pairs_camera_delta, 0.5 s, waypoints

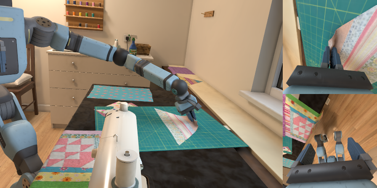R -374 -58 496, -8 95 29, -66 17 -73, 94. L 248 115 1096, 41 84 36, -88 46 -6, 6. Camera 447, 8 -95 -29

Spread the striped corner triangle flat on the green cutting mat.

R: position x=+0 y=+0 z=+0 | L: position x=+8 y=+8 z=+4 rotation rx=-0.1 ry=+0.2 rz=-0.5 grip=-2
